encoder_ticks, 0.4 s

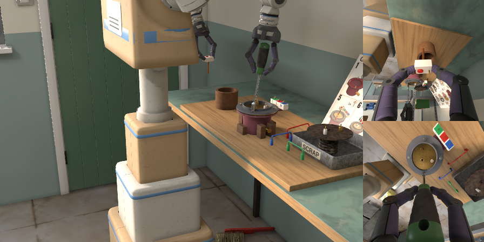R joints 122 18 -127 115 -51 24 -129, 317 -169 254, -13 4 -99, 68 -73 -12, 20, tips 0 -17 146, 0 19 146. L joints 84 71 -91 123 -59 6 -23, 331 271 218, 13 -47 -88, 97 26 0, 31, tips 0 24 146, 0 -23 146. Torso joints 628. Base. Camera -442 -1405 591, 34 88 -34, 93 -37 -1
3437,2253,605,3360,1463,2326,576,20,0,-17,146,0,19,146,3001,2858,1013,3453,1381,2111,1787,31,0,24,146,0,-23,146,628,0,0,2048

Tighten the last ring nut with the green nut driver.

3448,2241,633,3440,1447,2247,730,5,0,9,132,0,-17,127,3001,2858,1013,3453,1381,2111,1787,16,0,12,142,0,-7,141,628,0,0,2048
